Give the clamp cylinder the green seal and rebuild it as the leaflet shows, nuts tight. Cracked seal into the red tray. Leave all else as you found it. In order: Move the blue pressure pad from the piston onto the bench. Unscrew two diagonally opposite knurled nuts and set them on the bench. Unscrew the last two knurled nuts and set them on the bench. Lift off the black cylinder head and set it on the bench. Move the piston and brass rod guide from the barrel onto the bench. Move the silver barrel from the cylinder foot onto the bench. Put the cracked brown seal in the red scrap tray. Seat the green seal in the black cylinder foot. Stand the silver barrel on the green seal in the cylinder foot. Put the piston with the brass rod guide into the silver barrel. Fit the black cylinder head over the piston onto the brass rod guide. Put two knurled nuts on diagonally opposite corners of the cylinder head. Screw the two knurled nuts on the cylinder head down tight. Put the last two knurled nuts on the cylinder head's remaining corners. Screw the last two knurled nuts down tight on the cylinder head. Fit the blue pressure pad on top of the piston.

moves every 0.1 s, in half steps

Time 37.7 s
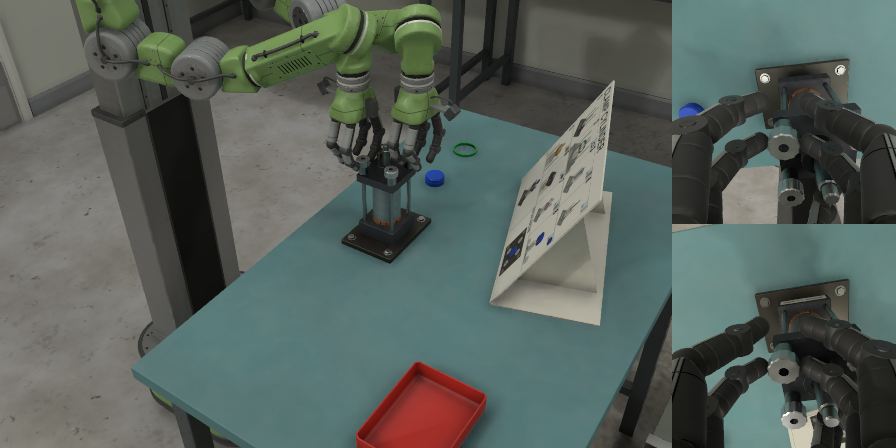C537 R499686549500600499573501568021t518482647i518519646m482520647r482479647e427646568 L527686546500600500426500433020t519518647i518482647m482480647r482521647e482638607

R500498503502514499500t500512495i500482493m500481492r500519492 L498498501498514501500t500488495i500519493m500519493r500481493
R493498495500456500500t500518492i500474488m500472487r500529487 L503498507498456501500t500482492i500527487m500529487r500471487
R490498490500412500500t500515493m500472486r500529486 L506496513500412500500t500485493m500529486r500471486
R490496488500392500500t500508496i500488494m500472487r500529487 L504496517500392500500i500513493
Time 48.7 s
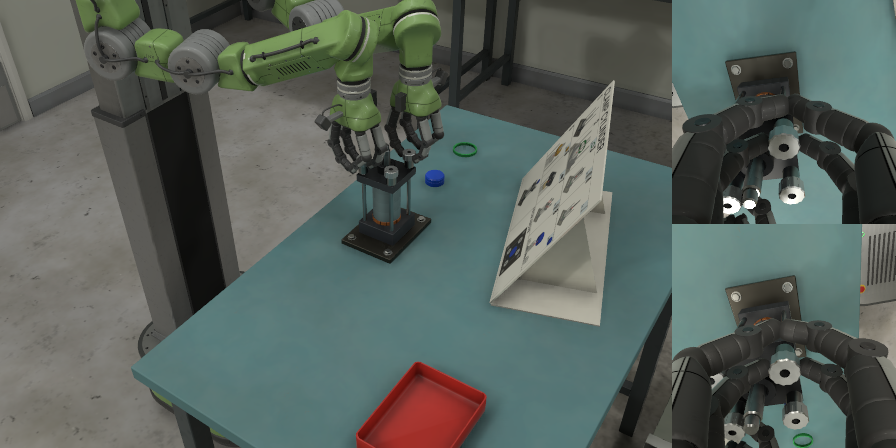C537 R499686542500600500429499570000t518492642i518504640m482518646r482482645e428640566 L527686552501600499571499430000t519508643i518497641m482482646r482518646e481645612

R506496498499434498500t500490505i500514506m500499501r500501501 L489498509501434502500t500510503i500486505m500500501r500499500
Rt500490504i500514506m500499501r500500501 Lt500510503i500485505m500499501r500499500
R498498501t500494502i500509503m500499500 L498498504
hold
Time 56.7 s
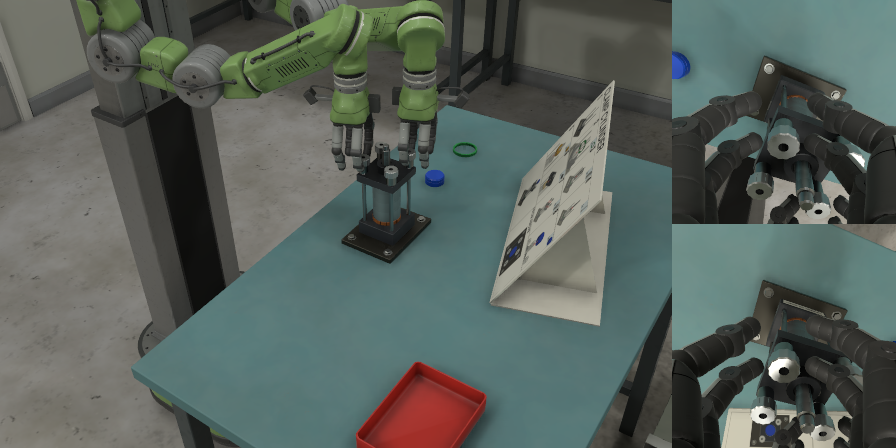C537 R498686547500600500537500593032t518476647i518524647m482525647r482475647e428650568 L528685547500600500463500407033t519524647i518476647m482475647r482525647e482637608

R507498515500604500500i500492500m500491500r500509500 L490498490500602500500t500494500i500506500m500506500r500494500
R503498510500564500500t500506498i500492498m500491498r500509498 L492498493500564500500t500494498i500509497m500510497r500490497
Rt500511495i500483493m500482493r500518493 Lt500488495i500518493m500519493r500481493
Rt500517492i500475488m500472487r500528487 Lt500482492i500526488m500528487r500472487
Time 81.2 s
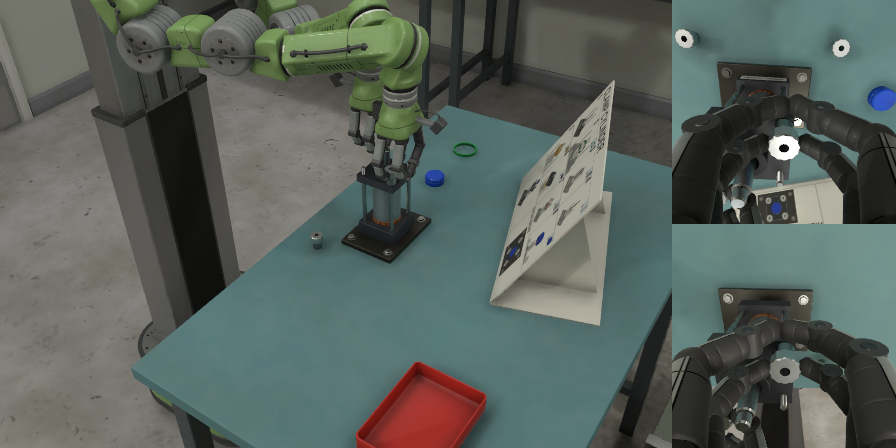C537 R519687534500600500451500413000t518491643i518505641m482519646r482482646e446629559 L508687560500600500549499587000t519510643i518496641m482482646r482519646e468652621

R492498493500562500500t500484504i500520505m500507501r500492501 L503498510500562500500t500515503i500479505m500492501r500506500
R487500490502604499500m500506501r500492501 L508500514500604500500m500492501r500506500
R482500491500612500500i500506501m500504500r500496500 L512498511500612500500m500496500r500504500
R481500495500612500500m500501500r500499500 L515498509500612500500m500499500r500501500
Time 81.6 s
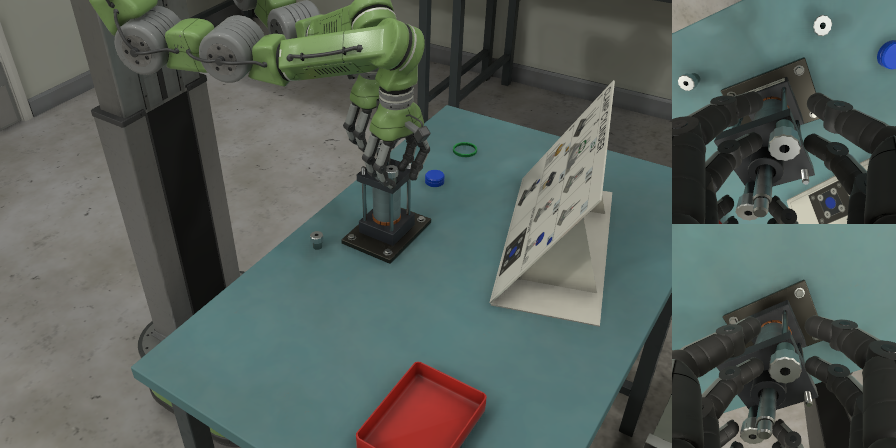C537 R517686532500600500410500456033t518475647i518524646m482525647r482474647e444633558 L509687562500600500590500543033t519525646i518476646m482474647r482525647e468649623

R482498497500612500500 L515498506500612500500m500501500
R480500501500612500500r500501500 L515498503500612500500
R481498505500612500500t500503500i500497500m500497500r500503500 L514498499500610500500t500498500i500502500m500503500r500497500
R482500509501612502500t500509500i500492500m500491500r500508500 L513498494499610498500t500492500i500508500m500508500r500492500
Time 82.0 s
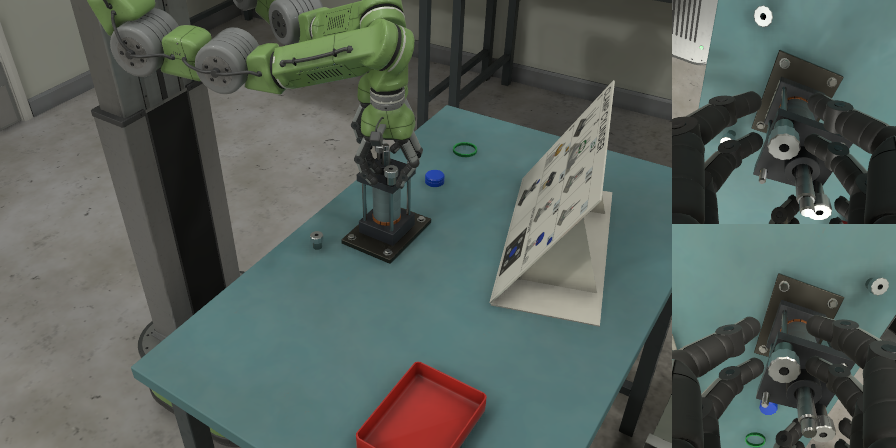C537 R514686532501600500404501527033t518475647i518525647m482526647r482475647e442639559 L513686563500600500596500472034t519525646i518475646m482475647r482525647e470644623

R485498510501602502500t500506500i500494500m500494500r500506500 L512498493499602498500t500489500i500511500m500511500r500488500
R491498508500562500500t500506498i500491497m500490497r500509497 L506498495499564498500t500496499i500507498m500508498r500493498
R497500503498512501500t500511495i500482493m500482493r500519493 L498498501500514500500t500492496i500514494m500517493r500484493
R503498497498456501500t500518492i500475488m500472487r500528487 L492498506500456500500t500487493i500521489m500527487r500475488
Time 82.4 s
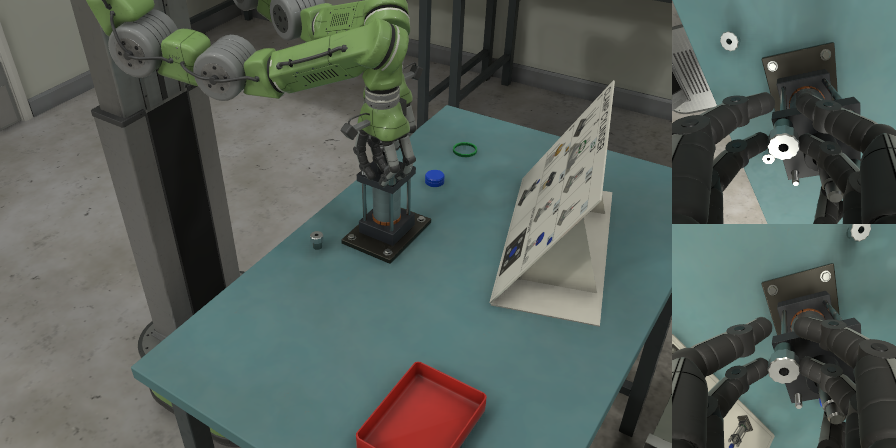C537 R512687533500600500433500575009t518486645i518512644m482519646r482481646e441642559 L515687561500600500566500425012t519515645i518487644m482481647r482519646e471642622

R508496494500412500500t500515493i500479490m500472487r500529487 L488498510499412498500t500486493i500521490m500528486r500472487
R512498493500394500500t500508496i500488494r500528487 L483496508499392498500t500492496i500512494
R515496496500390500500 L481496505500388500500i500509496
R516496500500390500500 L481496502500390500500t500493497
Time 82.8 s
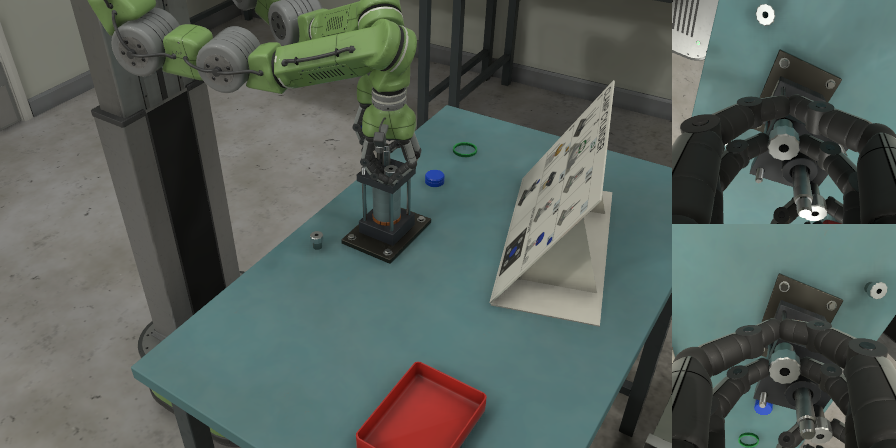C537 R514687532500600500401500513000t518493642i518503640m482518646r482482646e443637558 L512687563501600500599499487000t519508642i518497640m482482646r482518646e469647623

R515498503500388500500 L482496499500390500500
R513496507502388499500 L482496497500390500500
R512496511500390497500i500490495 L484498493498390501500m500527487
R510496512500390497500t500503498i500495498m500479491r500521491 L485498491498388501500t500497499i500504499m500521491r500479491
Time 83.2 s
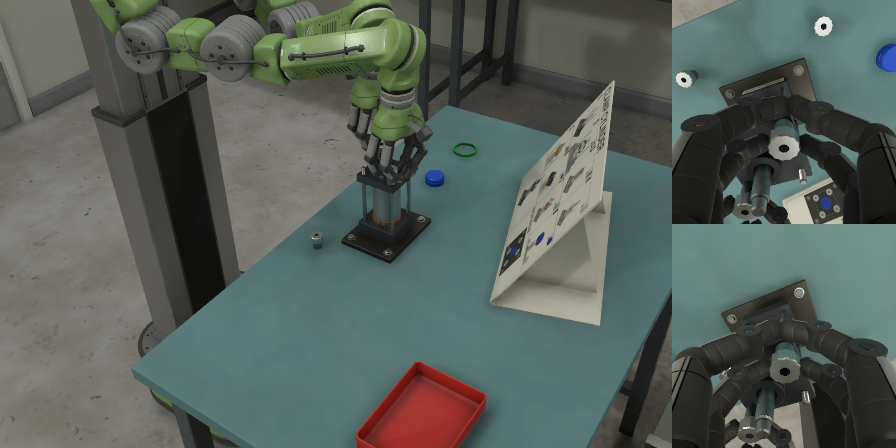C537 R517687532499600501417500444000t518493642i518503640m482518646r482482646e445632558 L509687562501600500583499555000t519508642i518497640m482482646r482518646e468651622

R507498515500398500500t500495502i500506503m500490497r500509497 L487496490500398500500t500505502i500493503m500509497r500491497
R503498510500436500500t500490504i500514505m500499500r500501500 L492496493500436500500t500509504i500486506m500501500r500499500
R499498506500476500500t500491504i500514506m500500501r500500501 Lt500509504i500486506m500499501r500500501
L497500503500496500500r500499500
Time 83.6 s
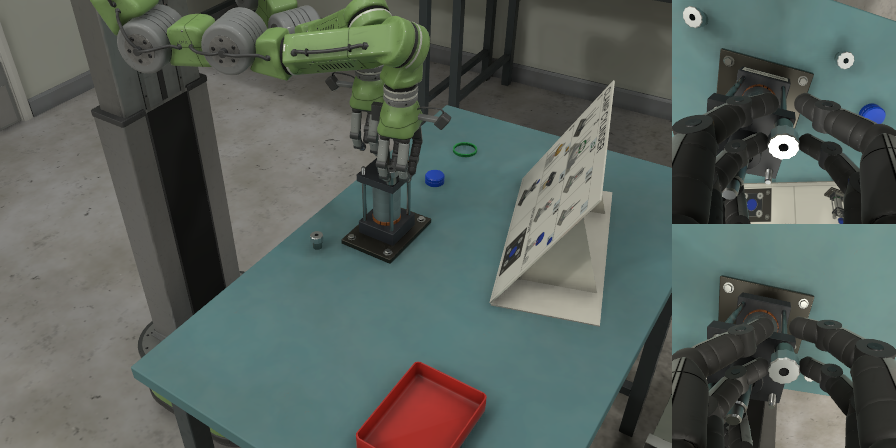C537 R519686534499600500462500408014t518484646i518515645m482520647r482479647e446629559 L507686560500600500538500593015t519516646i518486646m482480647r482520647e468652621

Ri500504501m500499500 Li500496501m500502500r500498500
Rt500499500 Lm500503499
R500498503m500498499r500503499
Rr500504499
R498498501499506498500t500497500i500503500m500501499r500501499 L497500503501508502500t500503500i500497500m500501499r500500499
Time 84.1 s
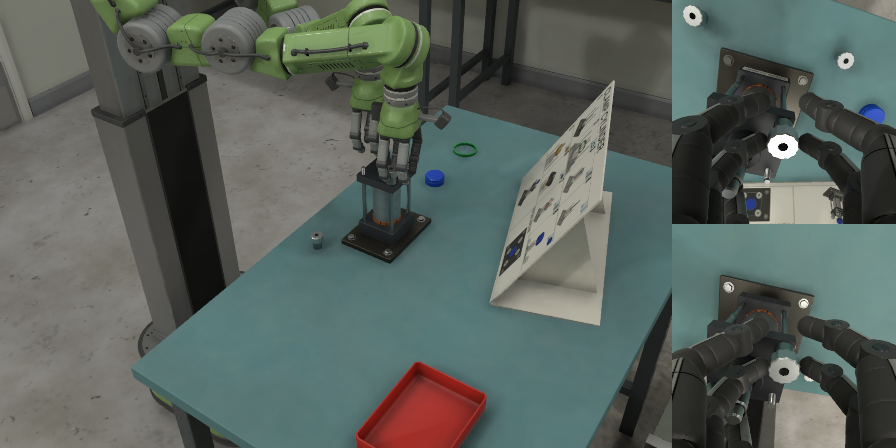C537 R519686534499600500462500407020t518482646i518518646m482520647r482480647e446629559 L507686560500600500537500593021t519518647i518482647m482480647r482520647e468652621

R495498497499546498500t500493500i500507500m500505499r500496499 L501500507501546502500t500507500i500493500m500496499r500505499
R491498492500588500500t500494500m500506499r500496499 L506500513500588500500t500506500m500495499r500505499
R486500488500608500500m500505500r500496500 L510498515500610500500
R482498491500610500500m500502500 L512498511500612500500
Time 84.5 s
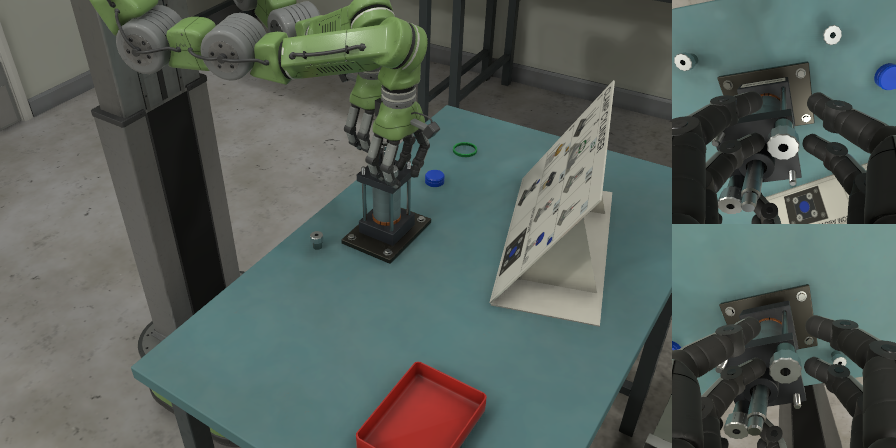C537 R518686532500600500421500439033t518475647i518525646m482525646r482476646e445632558 L509686562500600500580500561034t519525647i518475647m482476646r482524646e468649622

R481500495500612500500 L513498507500610500500
R480498498500612500500 L514498504500610500500
R481500502500610500500 L514498502500610500500
R481498505500610500500t500503500i500498500m500498500r500502500 L514498499499612498500t500497500i500503500m500502501r500498501
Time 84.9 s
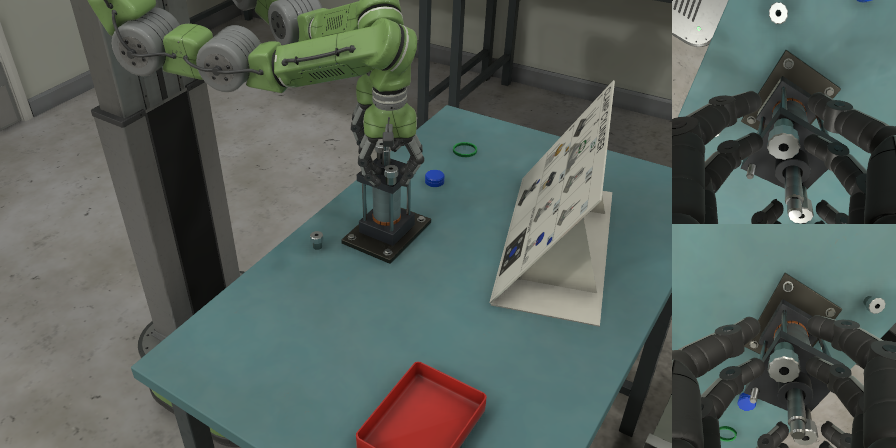C537 R514686532501600500401501517034t518475647i518525646m482526646r482475646e442638558 L512686562500600501599500483034t519525647i518475647m482475646r482525646e469645623

R483500508500612500500t500508500i500492500m500493500r500508500 L515498496499612498500t500491500i500509500m500507501r500492501
R485498510500604500500t500511500i500489500m500489500r500511500 L511498494500602500500t500489500i500511500m500511500r500489500
R489500509501562502500t500505500i500490500m500490500r500505500 L505498496500562500500t500494499i500508498m500508498r500492498
R497498503501514502500t500504500i500495500m500501500r500499500 L498498501499514498500t500489495i500516493m500517493r500483493
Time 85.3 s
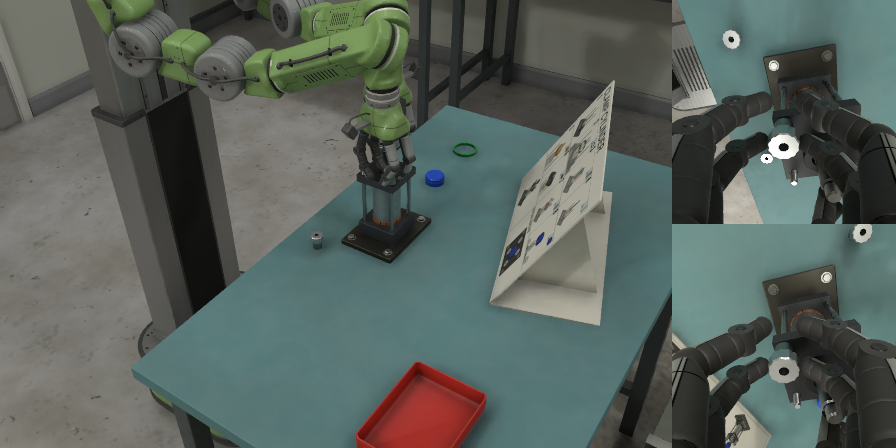C537 R512686533501600500434501575015t518485647i518516647m482519647r482480647e440642559 L515686561500600500566501425015t519515647i518485646m482481647r482520647e471641622

R503498497501456502500t500502499i500498499m500496498r500506498 L492498506499456498500t500484492i500523488m500527487r500473487
R509498492500412500500t500508497i500490496m500486495r500516495 L488498510500412500500t500485493i500522489m500529486r500470486
R513498494500392500500t500514493i500481490m500476490r500526489 L485498510500392500500t500491495i500514493r500471486
R513498497499390498500t500516492i500477487m500471486r500531485 L483498508500390500500
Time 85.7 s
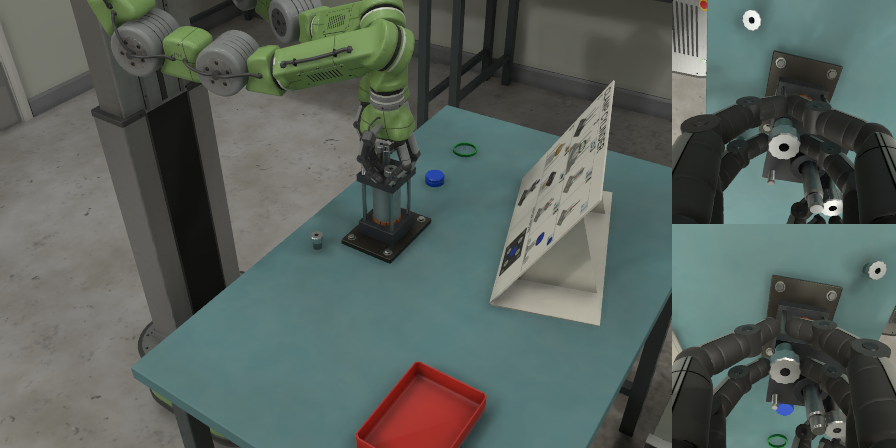C537 R514686532500600501406499533000t518493643i518506643m482519646r482482647e443638558 L513687562500600500594500467000t519507643i518496641m482482646r482519646e469645623

R514498502499390498500i500484491 L481496505500390500500
R514496504499390498500 L481496502500390500500
R513496507499388498500 L482498497500390500500
R510496510500396500500 L483498495500396500500
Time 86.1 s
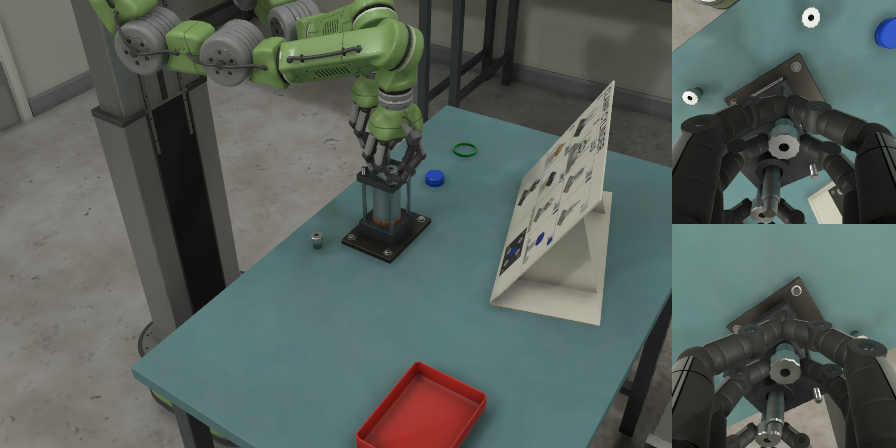C537 R517687532500600500412500453000t518494643i518504641m482518646r482483646e445633558 L509687562501600500589499546000t519507642i518496641m482482646r482519646e468649623

R506496508500436500500 L489496499500434500500
R501498504499476498500
hold
hold
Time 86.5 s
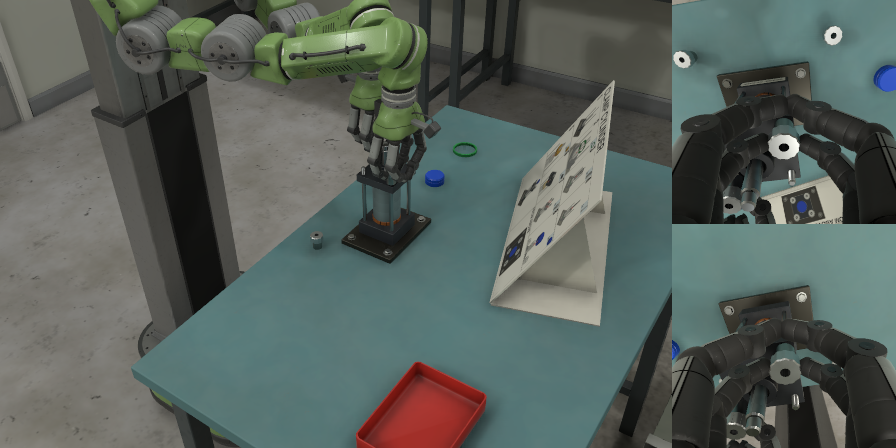C537 R518686533500600500429500430000t518494643i518504641m482519646r482483646e445632559 L508686561501600501571499570000t519507642i518496641m482482646r482519646e468650622

hold
hold
R498496504500480500500t500509496i500487494m500473488r500527487 L494498499500480500500t500493497i500511495m500526488r500473488
R502496509500438500500t500501499i500497499m500482494r500518493 L491498495498438501500t500499500i500502500m500517494r500482493
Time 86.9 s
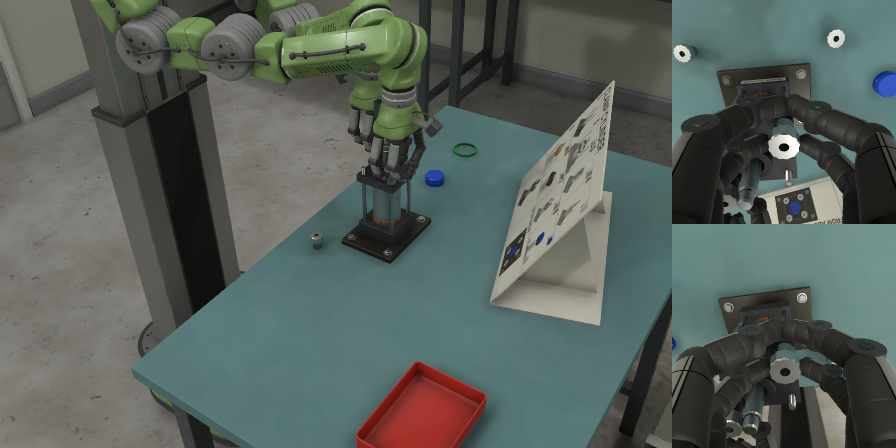C537 R518686533500600500438500422000t518493643i518505642m482518646r482482646e445631559 L508687561500600501563499578000t519507643i518496641m482482646r482519646e468651622

R502498509500446500500t500490503i500511504m500496499r500503499 L492496496498446501500t500510503i500488504m500502499r500497499
R496498498500518500500t500482503i500520504m500506500r500493500 L497498505500518500500t500517503i500479505m500493500r500506500
R488498492502584499500t500484503i500519504m500507500r500492500 L504498512500584500500t500515503m500493500r500507500
R484498490502610499500m500506500r500492500 L510498512500608500500m500493500r500507500
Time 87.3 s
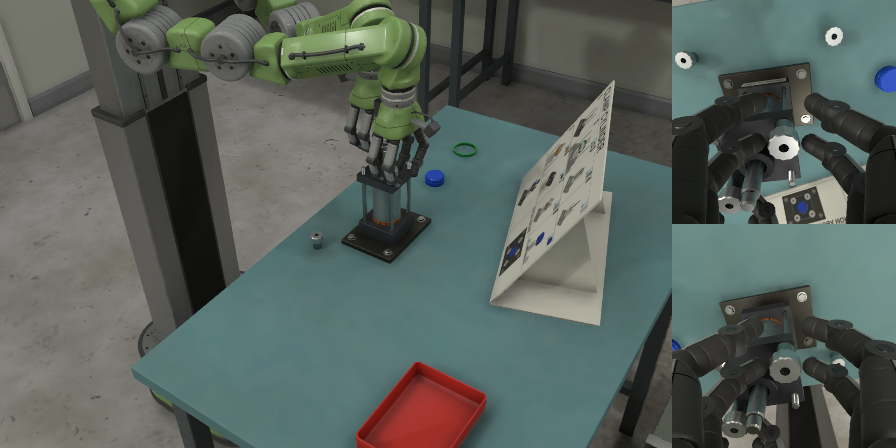C537 R518686532500600500422500438030t518476646i518522646m482524646r482476647e445632559 L509686562500600500578500562030t519524646i518478646m482476646r482524647e468650622

R482500494500612500500m500503501r500497500 L513498510500612500500m500497500r500503500
R482498497500610500500m500500501 L513498507500612500500
R482500499500610500500m500499500r500501500 L515498506500610500500m500501500r500499500
R481500502501612502500 L516498500499610498500
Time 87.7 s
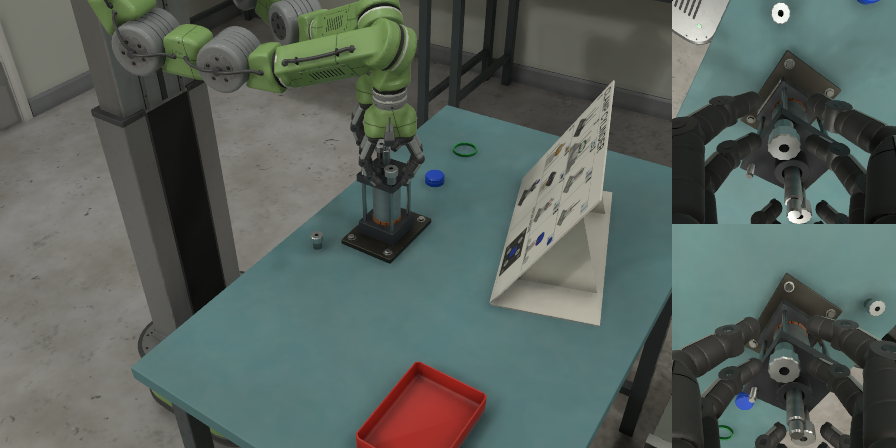C537 R514686532501600500401501515034t518475647i518525647m482525647r482475647e443637558 L512686563500600500599500485034t519525647i518475646m482474646r482526647e469646623

R482498507501612502500t500505500i500495500m500494500r500505500 L515498496499612498500t500495500i500505500m500504500r500495500
R482498509500610500500t500511500i500489500m500489500r500510500 L512498493499612498500t500489500i500510500m500510500r500490500
R486498508498590501500t500502499i500496499m500496499r500504499 L509498495500590500500t500492500i500511500m500511500r500489500
R492500506500546503500t500508497i500487496m500487495r500513496 L504498499500544500500t500495498i500507498m500508498r500492498
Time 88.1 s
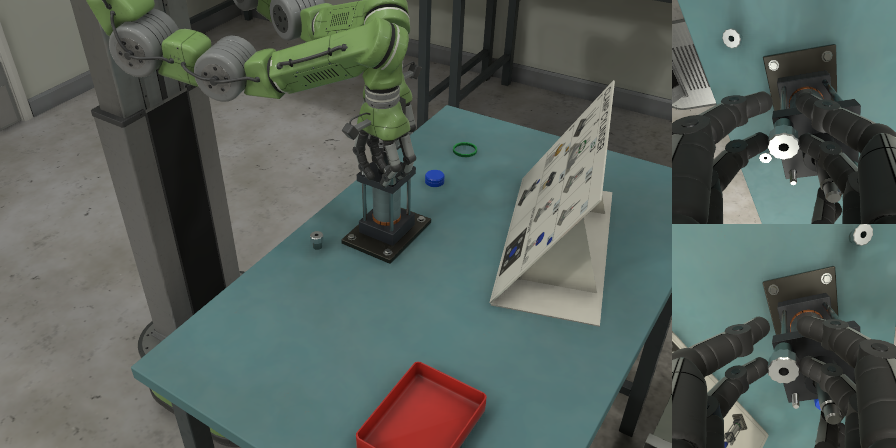C537 R511686533500600500434501575020t518481646i518518646m482520647r482479647e441642559 L515686561499600500566500425015t519516647i518485646m482481647r482520648e471642622

R500500500501490502500t500513494i500480491m500478490r500523490 L497498503499490498500t500491496i500514494m500516494r500483493
R506498495500436500500t500518492i500475487m500471486r500529486 L491498508500436497500t500485493i500521489m500525488r500473487
R511496494500402500500t500512495i500483491 L485498510500402500500t500486493i500520489m500528486r500472486
R513496497500390500500i500489495 L482498509500390500500i500513493
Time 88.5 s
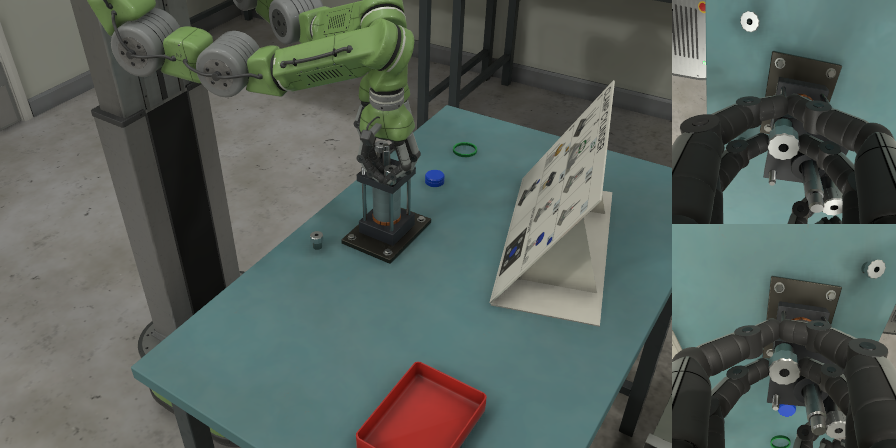C537 R513686532499600500406499535000t518492642i518503640m482518646r482482646e442639559 L513686562500600500594500465000t519507642i518496641m482482646r482518646e470644623

R514496499502388499500t500507497i500490495m500472487 L481498505500388500500
R515496503500388497500 L481496502500388500500t500492496m500527487
R515496506499390498500r500527487 L482496499500390500500
R513496510499390498500 L482498494500390500500
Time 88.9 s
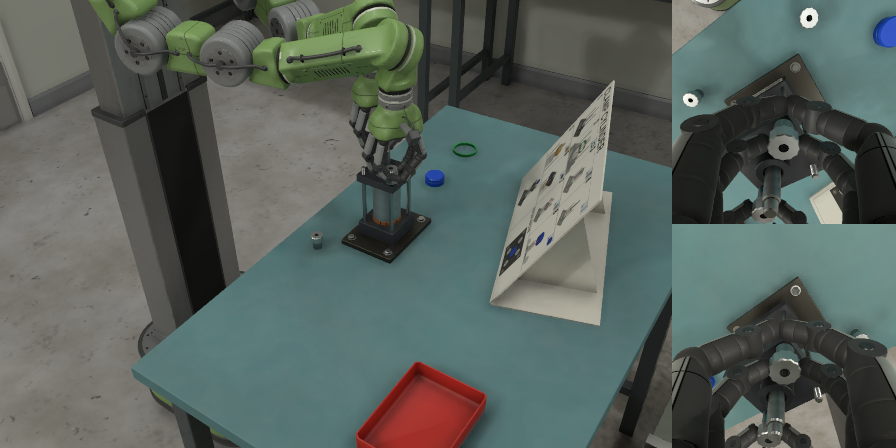C537 R517686532499600500410499456000t518492642i518503640m482518646r482482645e445634558 L510686562501600500590499544000t519507642i518496641m482482646r482518646e468649623

R510496512500390500500t500506497i500491496m500474488r500526489 L484498493498390501500t500493496i500510495m500525488r500474487
R510496515502388499500t500501500i500499500m500483494r500517494e508470504 L487496490498390501500t500499500i500501500m500516494r500483494
R504498512502430499500t500489504i500514505m500498500r500501500 L491498495500430500500t500510503i500488505m500502499r500498499
R494498499500516500500t500483504i500521506m500506501r500493501 L498498504500516500500t500517504i500479506m500493501r500507501
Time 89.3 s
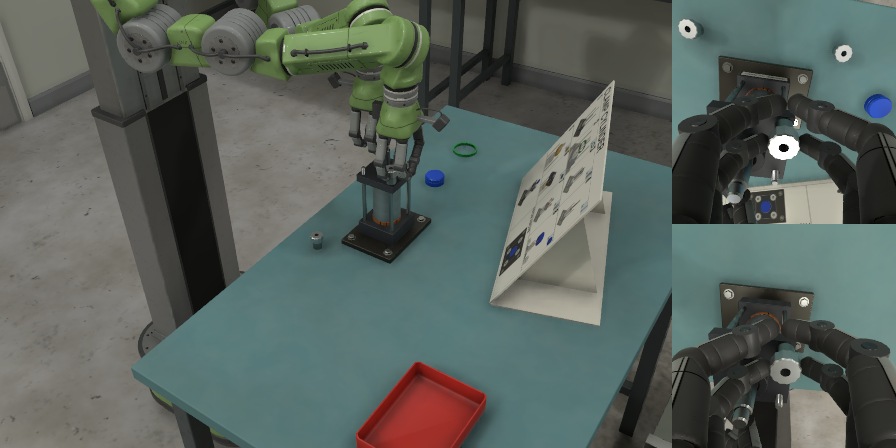C537 R519686534500600500450500413008t518486645i518510643m482520647r482481646e446629559 L508686560500600500550499587007t519513644i518490644m482481646r482520647e468651621

R488498492500584500500m500506500r500492501 L504498512500584500500t500515503m500492500r500507500
R484498490500610500500m500506500r500493501 L511498514500610500500m500492501r500506500
R484498493499612498500m500503500r500497500 L513498510500612500500m500497500r500502500
R482500497500612500500m500501500r500500499 L515498506500612500500
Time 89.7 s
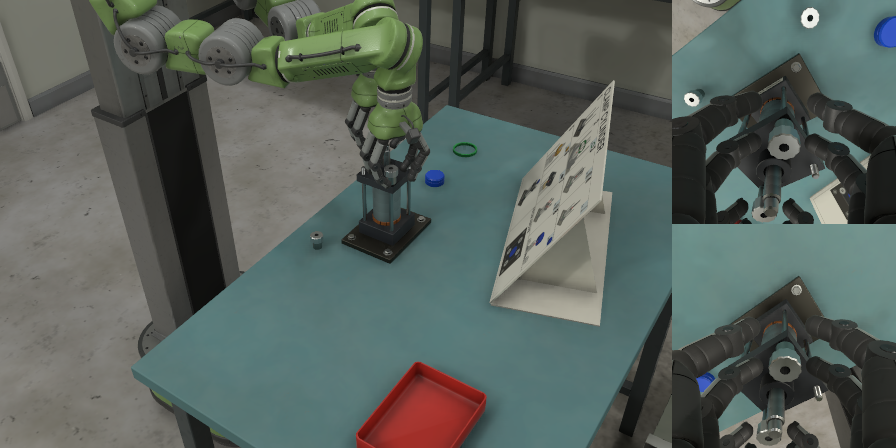C537 R516686532500600500404500474033t518475646i518524647m482526647r482474647e444634558 L510686562500600500597500526033t519525647i518475647m482474647r482526647e469648623

R480500498500612500500i500501500m500499500r500501500 L514498504500610500500m500501500
R480500501500612500500 L514500502500612500500
R482500507500612500500t500505500i500494500m500495500r500504500 L513500497500612500500t500495500i500506500m500505500r500495500
R485498510500610500500t500510500i500489500m500490500r500510500 L513498494499610498500t500489500i500511500m500510500r500489500
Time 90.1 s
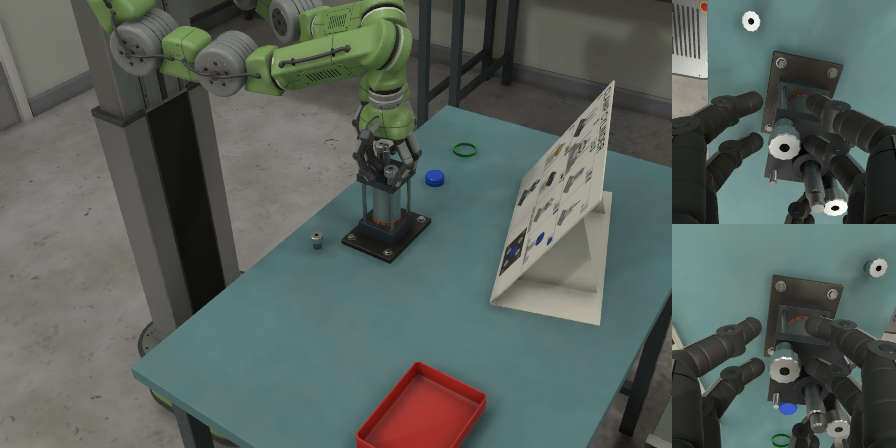C537 R513686532501600500416501554028t518478646i518522647m482523647r482477647e441639559 L514686562500600500584501446028t519522647i518478647m482477647r482523647e470644623

R486498508501590502500t500502500i500497499m500497499r500503499 L511496494499590498500t500498499i500504499m500503499r500496499
R492498506501544502500t500507498i500488496m500487496r500513496 L504498499499544498500t500492497i500513496m500513496r500487496
R498498501500490500500t500513494i500480491m500478491r500522491 L497498503500490500500t500487494i500520491m500522491r500478490
R506498495500436500500t500519492i500474488m500471487r500529487 L491498508500436500500t500482492i500526487m500529487r500471486
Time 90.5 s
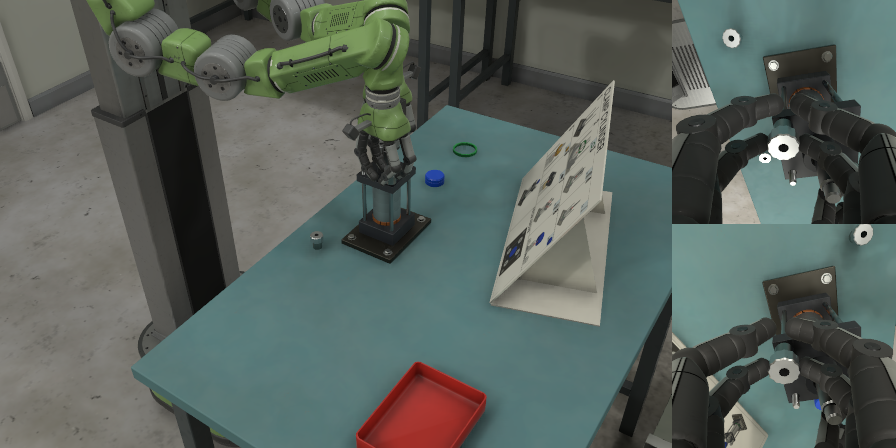C537 R512686533501600500426500568000t518491643i518505641m482518646r482481646e441642559 L514686561500600500573500432000t519509642i518496641m482481646r482518646e470642622

R511498494500402500500t500513494i500482491m500472487 L485496510499402498500t500488495i500517491
R515496496500390500500t500508496i500489494r500528487 L482496509499390498500r500472487
R514496499500388500500 L482498507500388500500i500511494
R514496502499390498500 L481498502501390502500t500492496
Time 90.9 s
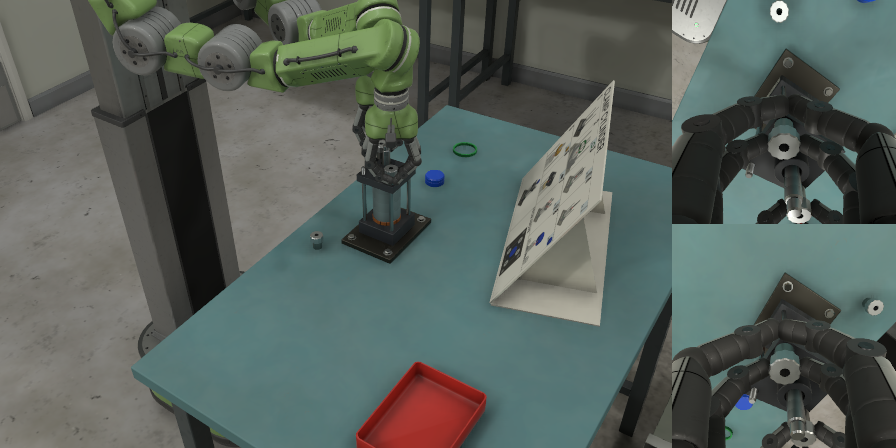C537 R515686531499600501400499494000t518492642i518503640m482518646r482482646e443636558 L511686562501600500600499505000t519508642i518497641m482482646r482519646e469647623

R513496507499390498500 L482496499500390500500
R513496510499388498500 L482496497500388500500
R510498512502390499500t500506497i500491495m500474488r500526488 L484498493498390501500t500493497i500510495m500525489r500474488
R508496514502390499500t500501500i500499500m500483494r500517494 L485498491498390501500t500499500i500501500m500516494r500483494
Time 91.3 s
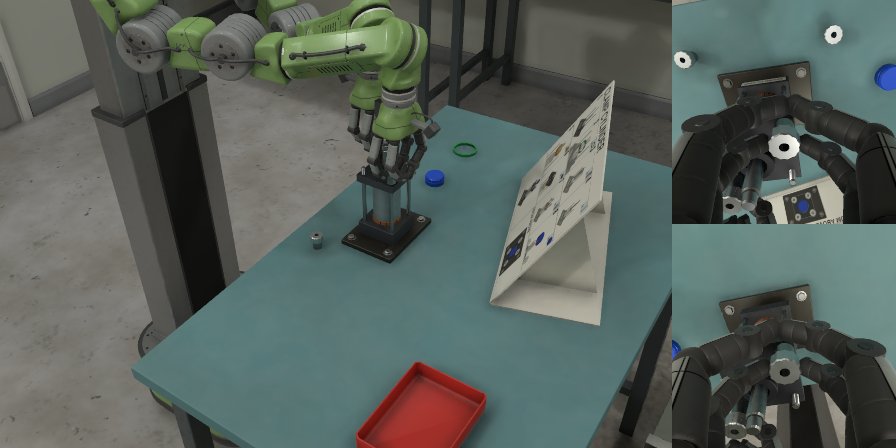C537 R518686533499600501436500423000t518491642i518503640m482518646r482482646e445631559 L508686561500600500564500577000t519508642i518497641m482482646r482519646e468651622

R503496510499430498500t500490503i500514505m500498499r500501499 L489496496500430500500t500510503i500487504m500501499r500498499
R496498501499516498500t500484504i500522506m500506501r500493501 L498498504500516500500t500517504i500479506m500493501r500506501
R488498492500584500500m500507500r500492500 L504498512500584500500m500493500r500507500
R484498490500610500500m500506500r500493501 L510498515500610500500i500489502m500493500r500506500
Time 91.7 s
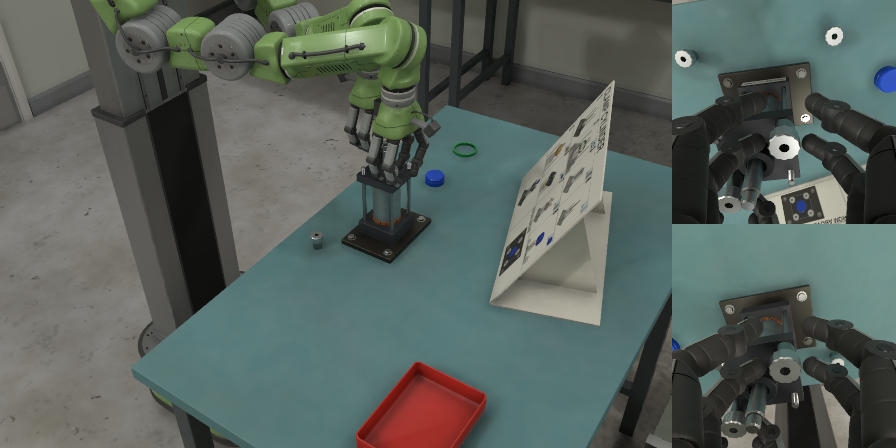C537 R518686532500600500422500437030t518476646i518522646m482524647r482476646e445631559 L509686562500600500578500563030t519524647i518478647m482476646r482524647e468650622

R484498493500614500500m500503500r500497500 L512498511500614500500m500497500r500502500
R482500497500612500500m500501500 L515498506500612500500
R482500499500610500500m500499500r500501500 L515500503500610500500i500499500m500501500
R481500502500610500500 L516498500500612500500
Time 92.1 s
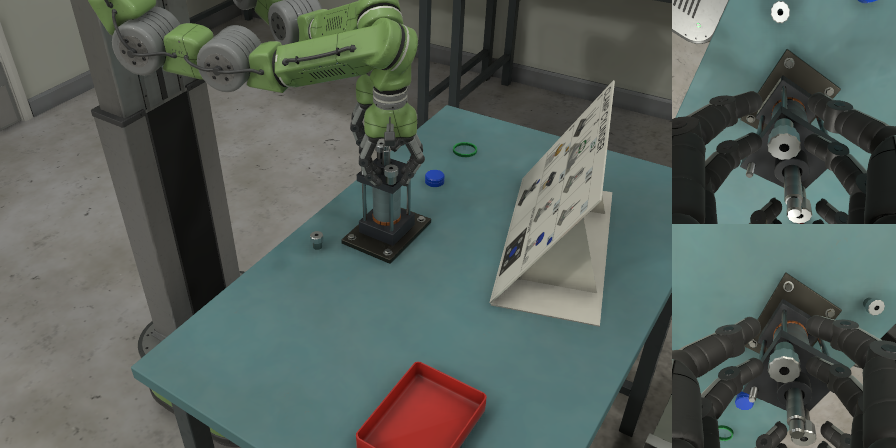C537 R514686532500600500401500515033t518475647i518525647m482526646r482475646e443637558 L512686563500600500599500485034t519525647i518475647m482474646r482525647e469646623

R481498505500612500500t500505500i500495500m500495500r500505500 L514498499502612499500t500495500i500505500m500504500r500495500
R482500509501612502500t500510500i500489500m500490500r500510500 L513498494499610498500t500489500i500511500m500509500r500490500
R486498508500590500500t500501500i500497500m500498500r500503500 L509498495499588498500t500489500m500511500r500489500
R492498506500544500500t500508497i500488496m500488496r500512496 L503498497499544498500t500496499i500507498m500506499r500493498
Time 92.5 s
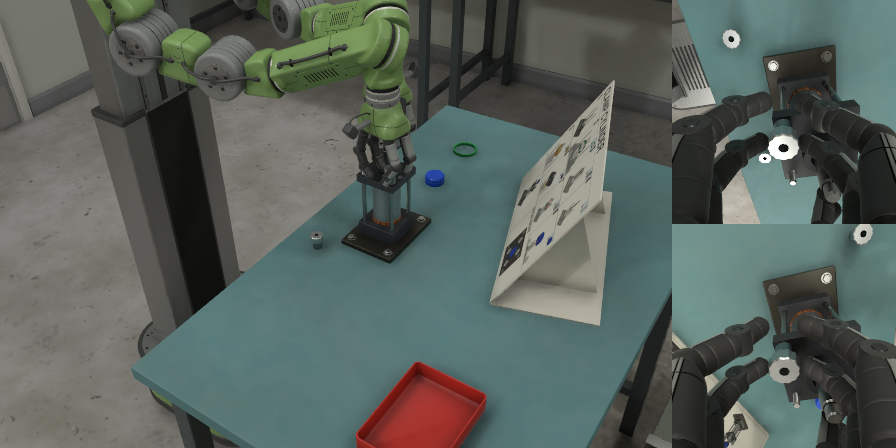C537 R512686533501600500434501575021t518481646i518518647m482521647r482480647e441642559 L515686561500600500566500425014t519515647i518485647m482481647r482520648e470642622

Rt500513494i500480491m500479491r500522491 Lt500493496i500513494m500514494r500485493
R498498501t500519492i500474487m500471487r500529486 Lt500487493i500521489m500524489r500475488
Ri500482491 Lt500486492i500521489m500527487r500472486
Rt500508497i500489495r500528487 Lt500491495i500513493e498444504
Rt500508496 Lt500492496i500511494
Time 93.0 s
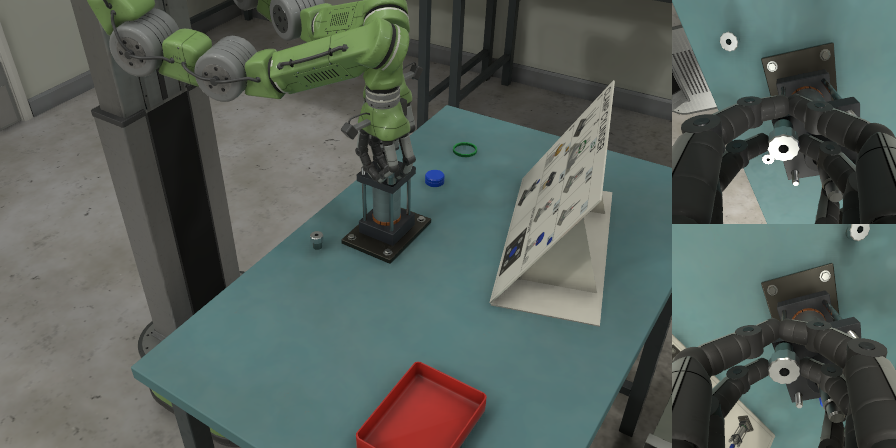C537 R512686533500600500435500576000t518492642i518503641m482518646r482482646e441642559 L515686561500600500565500424000t519508642i518497641m482482646r482518646e470642622

Ri500489494
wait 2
R498496501500492500500 L497496503500492500500
R503496497500454500500 L492496506500454500500
R508496494500414500500 L488496510500414500500
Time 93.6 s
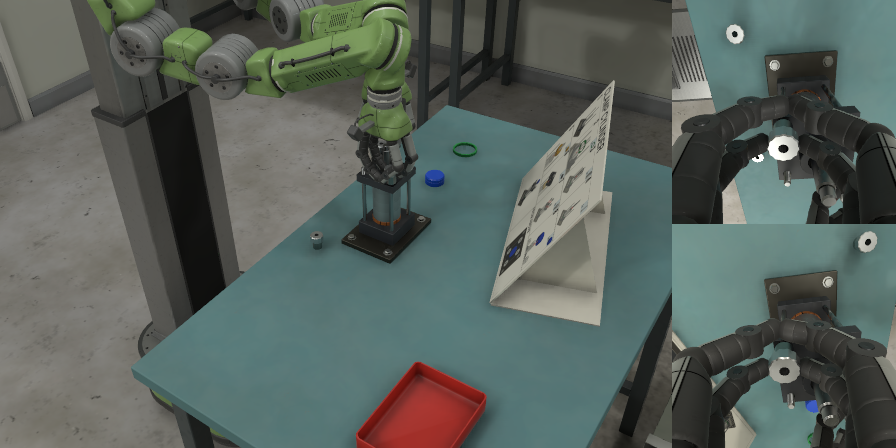C537 R512686532500600500419500559000t518492642i518503641m482518646r482482646e441641559 L514686562500600500581500441000t519508642i518497641m482482646r482518646e470643623

R511498494500394500500 L483496508500394500500
R513498497499390498500 L481496505500390500500
R514496499499390498500e506490498 L481496502500390500500e494506499
R514496502500388500500e515474496 L482496499498390501500
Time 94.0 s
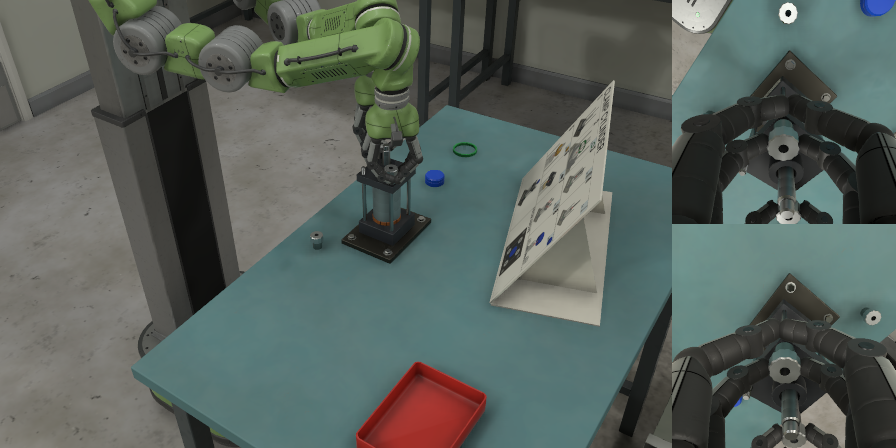C537 R516686532500600500402500482000t518492642i518503641m482518646r482482646e444637558 L511686563501600500598499518000t519508642i518497641m482482646r482518646e469646623

R513496507500388500500e514466499 L482496497498390501500
R512498508502398499500 L484498493500398500500
R505498506500434497500 L489496496500434500500
L494496499500476500500
